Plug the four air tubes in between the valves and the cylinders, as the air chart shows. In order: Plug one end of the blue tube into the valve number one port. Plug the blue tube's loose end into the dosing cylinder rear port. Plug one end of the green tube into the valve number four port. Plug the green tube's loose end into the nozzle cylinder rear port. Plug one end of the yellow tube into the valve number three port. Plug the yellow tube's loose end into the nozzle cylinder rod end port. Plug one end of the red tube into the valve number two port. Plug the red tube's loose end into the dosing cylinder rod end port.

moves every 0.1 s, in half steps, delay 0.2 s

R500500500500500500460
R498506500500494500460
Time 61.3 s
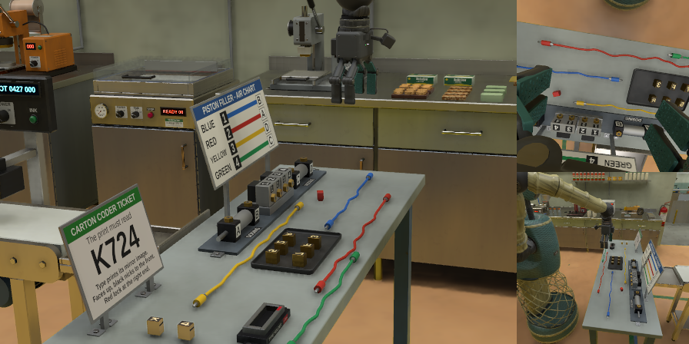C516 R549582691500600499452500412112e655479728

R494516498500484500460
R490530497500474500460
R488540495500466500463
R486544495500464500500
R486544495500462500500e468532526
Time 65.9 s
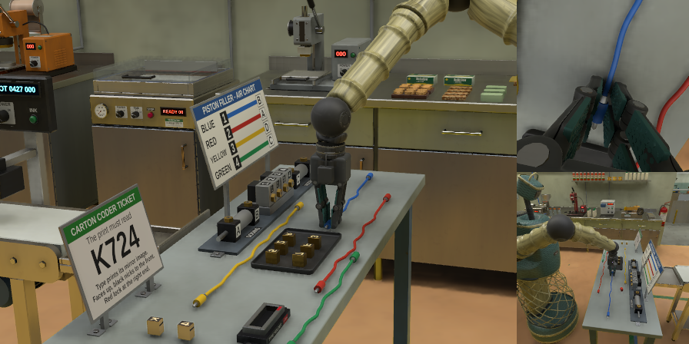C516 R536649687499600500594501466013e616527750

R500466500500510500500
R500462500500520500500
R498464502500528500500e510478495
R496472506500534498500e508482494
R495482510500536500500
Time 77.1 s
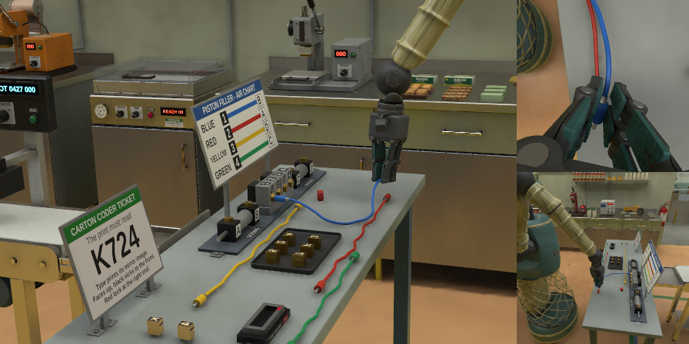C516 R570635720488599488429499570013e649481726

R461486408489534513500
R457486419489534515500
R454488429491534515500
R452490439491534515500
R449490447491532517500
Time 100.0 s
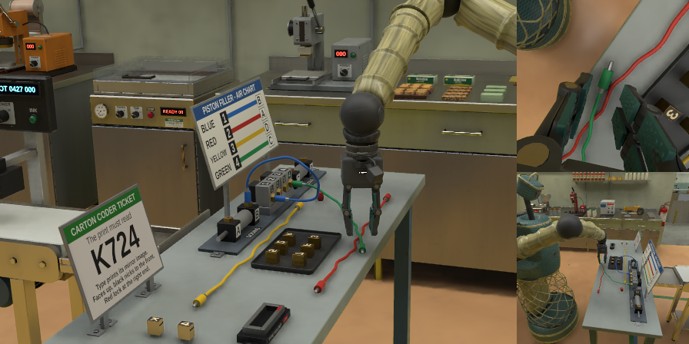C516 R549640650500600500402500520036e607527739

R500500500498606500500
R500500500500606500500
R500500500500606500500
R500498498500606500500
R500498500500606500500
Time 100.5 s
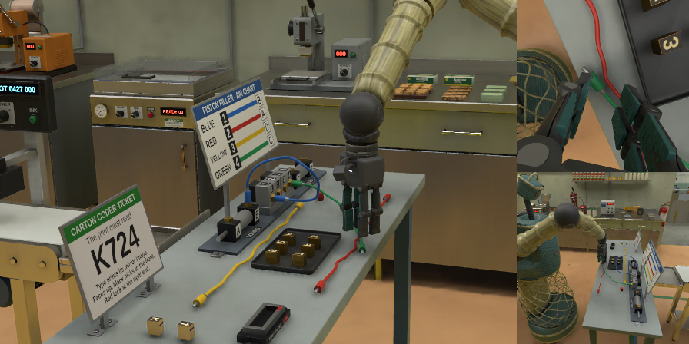C516 R549640650500600500466500594036e609515729

R500500500500606500500
R500500500500606502500
R500498500500606502500e512446429
R500498498498606500500
R500500498498606500500
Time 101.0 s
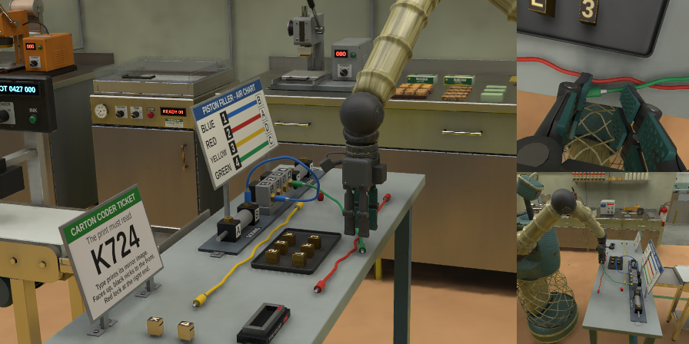C516 R549640650500600500562500578036e611501713

R500500500500602500500e511456419
R500498500500584500500
R500498500500560500500
R500500502500530500500
R500500500500508500500
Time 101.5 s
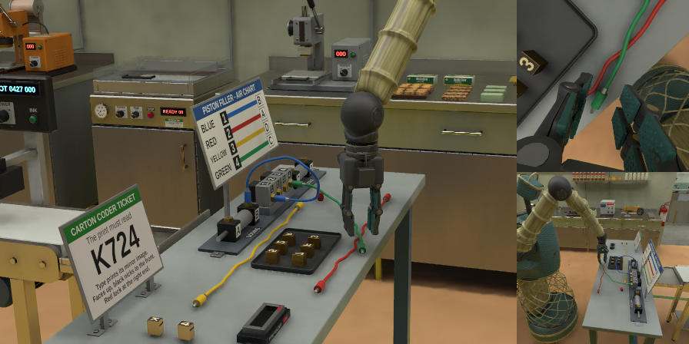C516 R549640649500600500600500499036e614491695

hold
hold
R504504498502500508484
R506510496503500514500
R508516492503498516500
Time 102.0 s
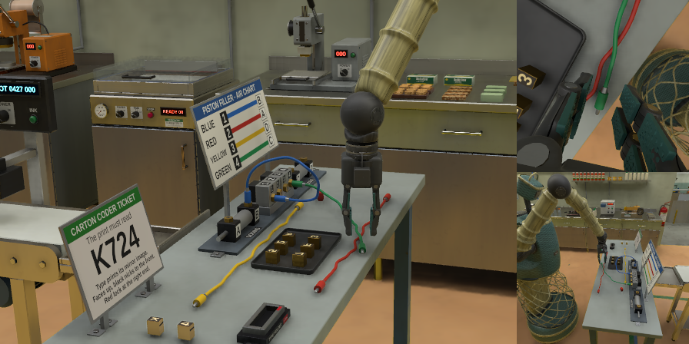C516 R549640650499600500600501491036e615490692

R506526494503498518500
R502530498501500512500
R498526498500500506500
R498520500
R498514502
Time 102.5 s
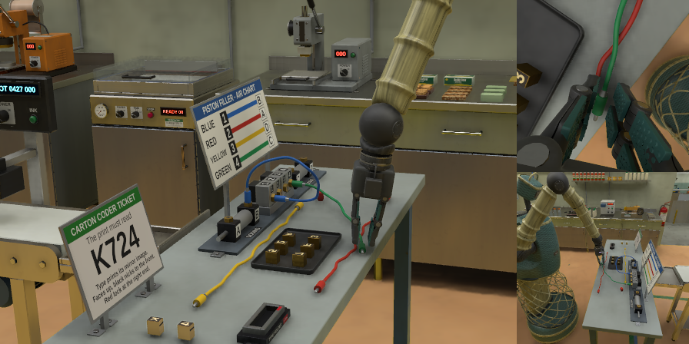C516 R550646648486599502599514492020e615487678

R500506500
hold
hold
hold
R500502500500500500480
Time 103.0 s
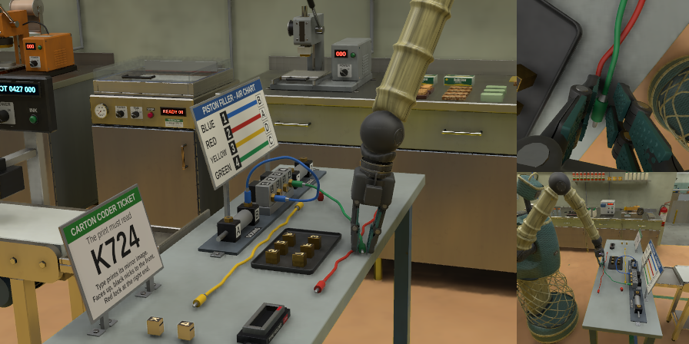C516 R550648649485599502598515492020e614488677

hold
hold
hold
R500494500500496498500
R500478500502490498500
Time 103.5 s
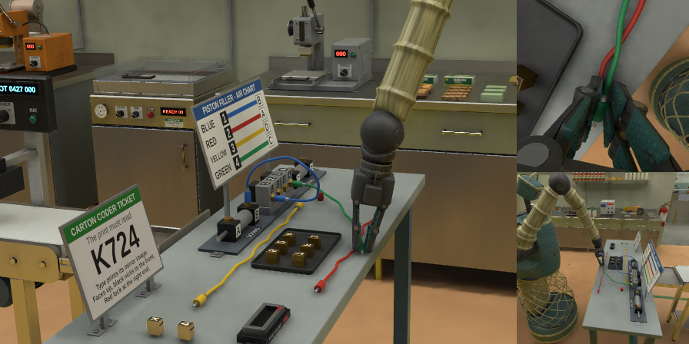C516 R549648649484599502598516492013e614488676

R500464504504480498500
R499458510504472498500
R497456516506466498500
R497454524506462498500
R494446532508462498500
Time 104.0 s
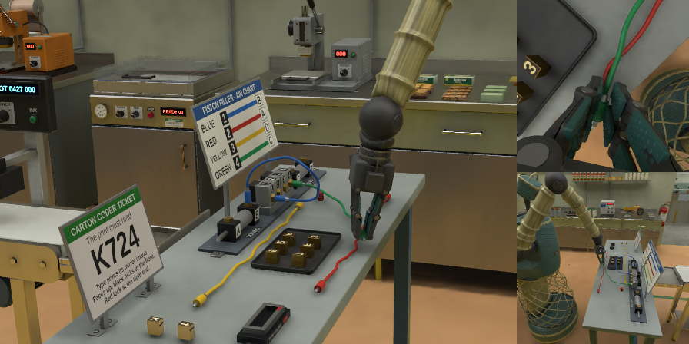C516 R549639651486599502598514513013e619485688

R491438542508464498500e538492572
R491432550508464498500
R489428557510464501500
R488426565510464503500
R488424569510464503500
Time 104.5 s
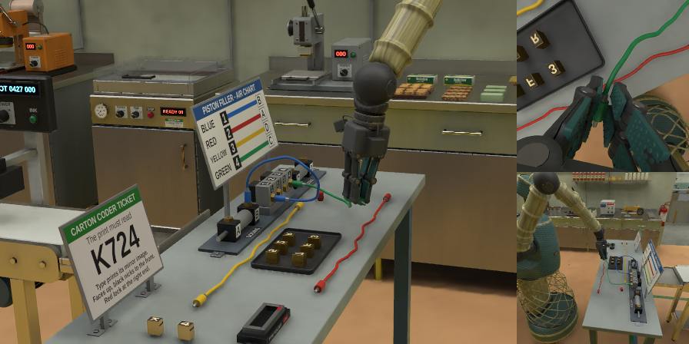C516 R547622663485599505587511548013e630484710

R490426574510464503500
R489430578512464505500
R489436579512466507500
R489446581511466509500
R491460582511466511500
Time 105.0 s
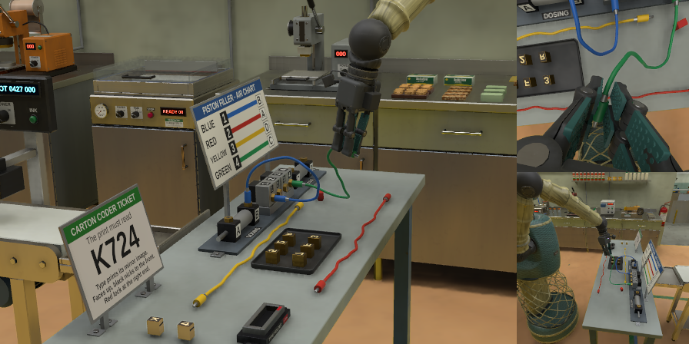C516 R544602684478597507565509576013e647485731

R491470582511466511500
R491480580511466513500
R489492578511468515500
R487502575511468517500
R485510575509470519500
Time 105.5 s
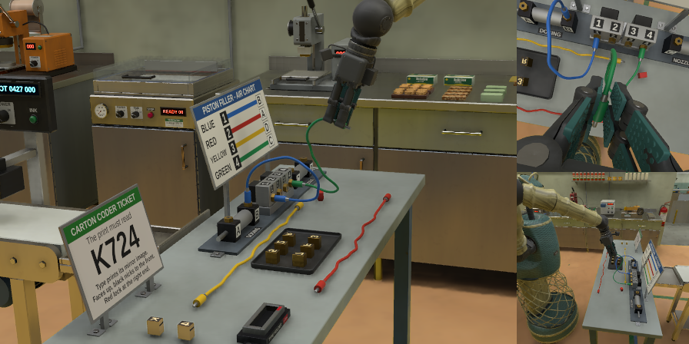C516 R541595707465593508536506593013e661492749

R486518573507470522500
R484524571507470524500e541546557
R482530567506474526500e535548552
R478532561504474528500
R478534559502476528500
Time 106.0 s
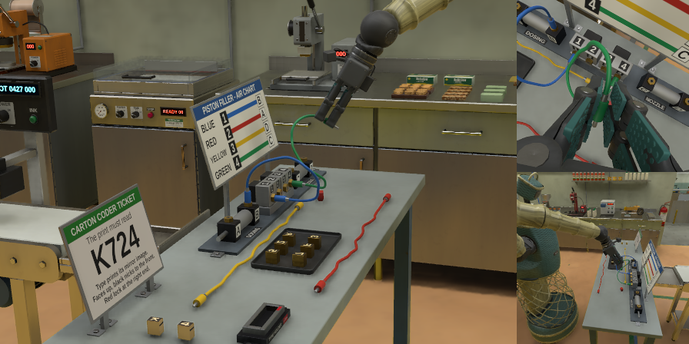C516 R536600727445583501507503600013e672505766

R479534557500478530500
R477534551500478532500
R477534547498480534500
R479532543496482534500
R480530539494482534500
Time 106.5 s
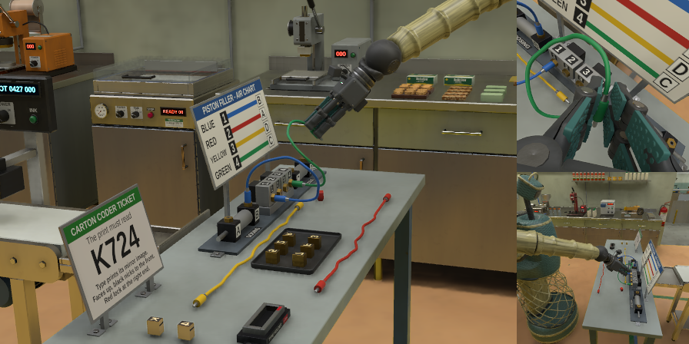C516 R530610742424564487484501599013e679524781

R480528537492482534500
R480528531490484535500
R482526529490486535500
R484524531488488537500e520630537
R484524525486488537500
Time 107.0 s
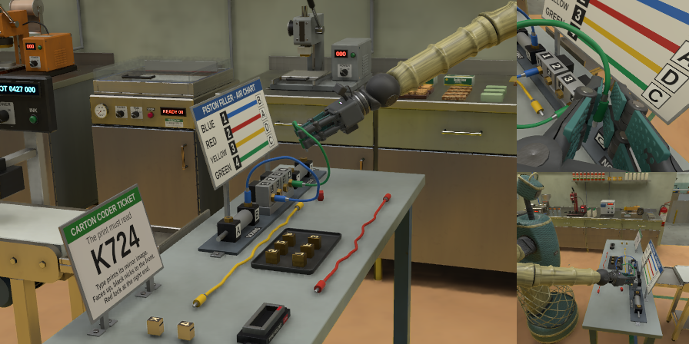C516 R525619752412537471469500595013e685551793

R483522519486490535500
R483518515486492531500
R483518509488494527500
R488512503491496519500
R494506500495498510500
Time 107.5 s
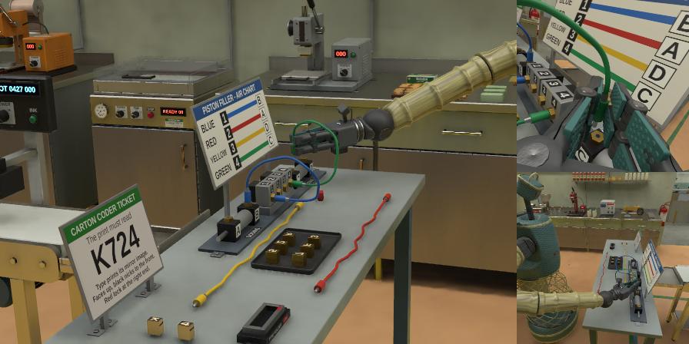C516 R521625757408505460460500592013e683573796

hold
hold
hold
hold
R498504500
R496510502
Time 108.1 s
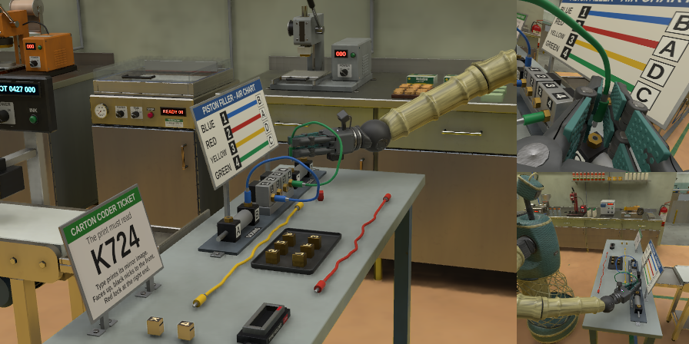C516 R520626758409500459459500591013e681576797

R494516504
R494520504
R496518502
R498514500
R500510500
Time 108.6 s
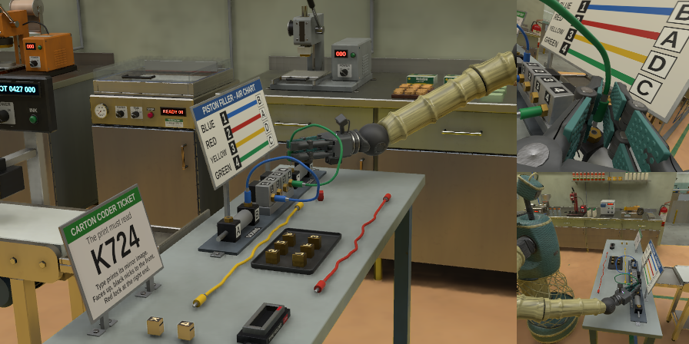C516 R519630759409500459459500591013e679578796

R500508498
hold
R500502498
hold
hold
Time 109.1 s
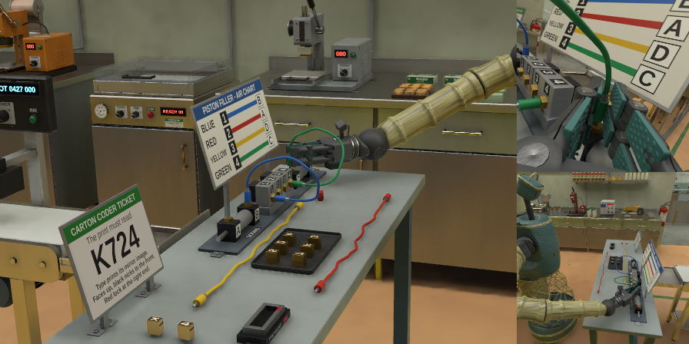C516 R519632759409500460460500591013e679579796

R500508498
R500516498
R500520498
R500520498
R500518498
hold
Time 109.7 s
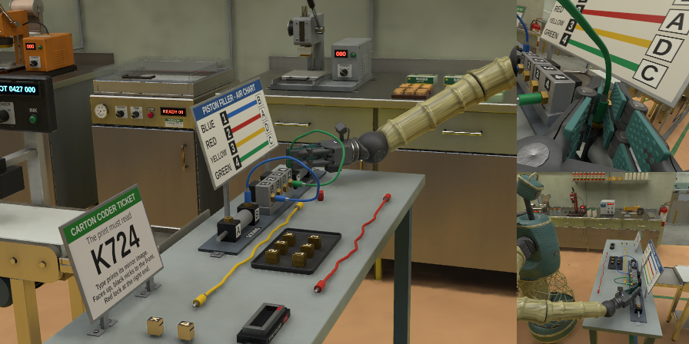C516 R519634759409499460460499591013e678580796

R500508498
R500498498
R500494498
hold
hold
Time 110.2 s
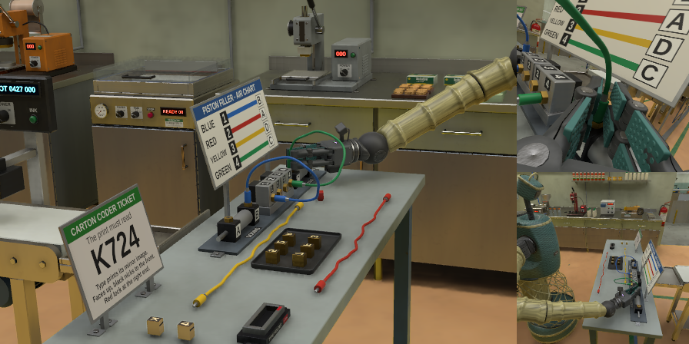C516 R519634759409500460460500591013e678579796

R500498498500500500500
hold
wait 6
R500498498500500500515
hold
hold
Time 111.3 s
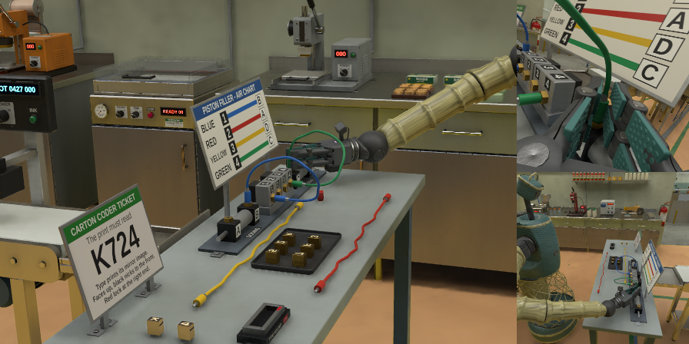C516 R519634759409501460460500591018e678579796

hold
R504500500
R520496507500498498500
R537492510502494494500
R554490505507490484500e542454501
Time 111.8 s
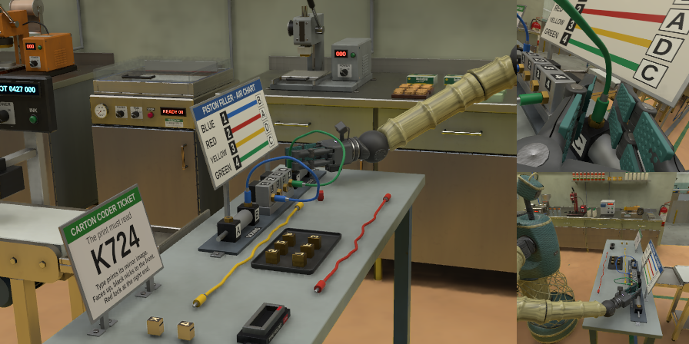C516 R521633760409502459459500591028e680578797

R560494498513486477500e550444499
R561494490516484473500e540432494
R559496484516484471500e531420490
R560496476518484471500e519410483
R562496470520484471500e509402477
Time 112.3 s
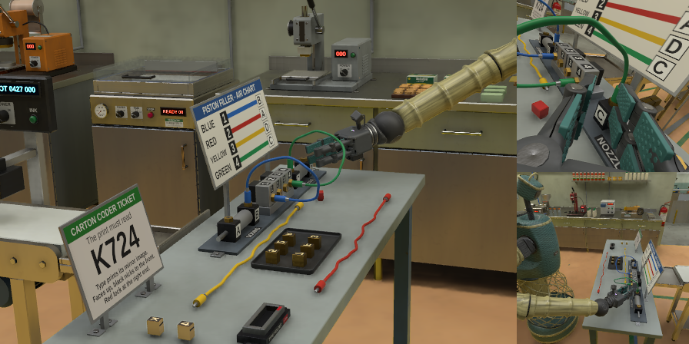C516 R537632758417524450448500586028e691563796

R560496468520482471500e504400472
R558496465520482471500e494394466
R554496461522482471500
R553496459524484473500
R547494455524484473500
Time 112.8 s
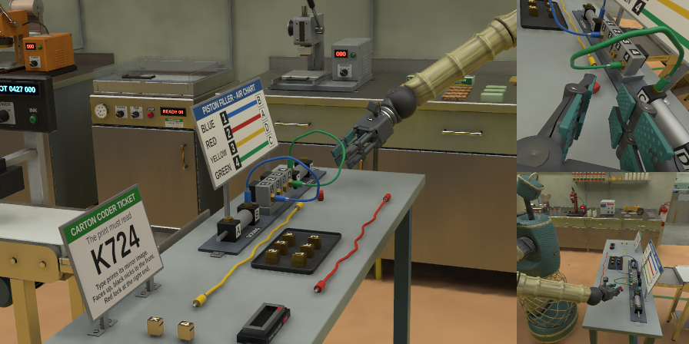C516 R553631750435552445436500577028e692536788

R543494452524482473508
R533496450524482475500
R523496447526482475500
R510496440528484476500
R492496433527484478500e404412392
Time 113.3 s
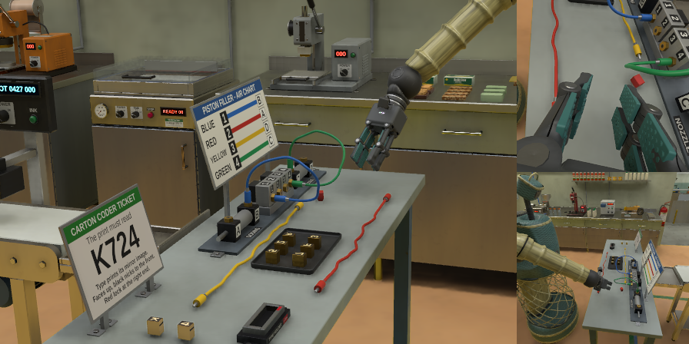C516 R564629737457576451424500566036e679505768

R470496426525482479500e400440402
R450496427525484481500e395458406
R432500434525486483500e386470399
R417502441525486483500e380480389
R411506455523486485500e381494387
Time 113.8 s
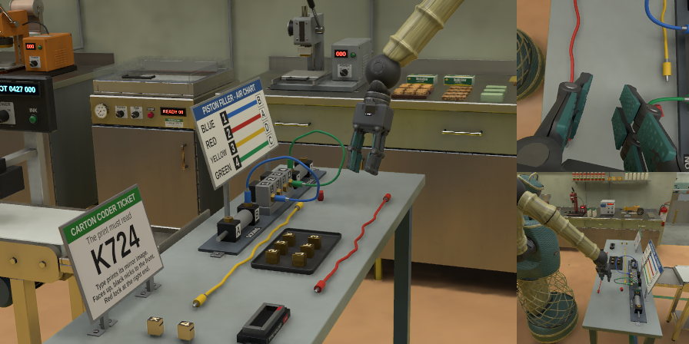C516 R554629718479592467416500554036e651489740

R406508470523486487500e386506391
R402514490525486487500e390522399
R404520502527486490500e395534408
R417530511525486491500e410542424
R437534516522488493500e427542444
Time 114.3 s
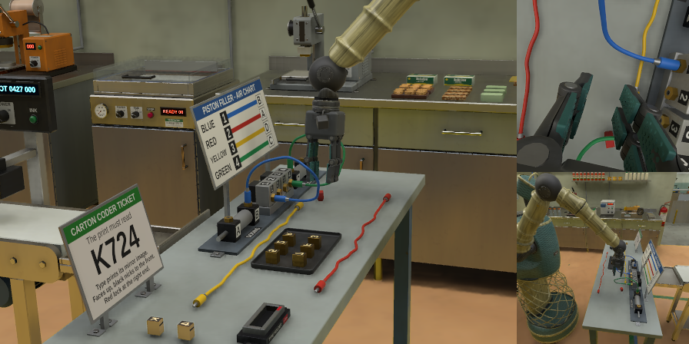C516 R528632712496599488409501541036e619493710

R463532516514494495500
R483526509508498498500
R496516506
hold
hold
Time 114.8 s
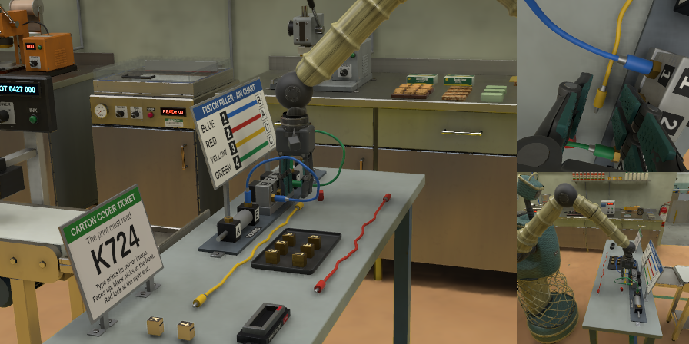C516 R518640714501600500407501536036e607501702

hold
hold
hold
R502500500
hold
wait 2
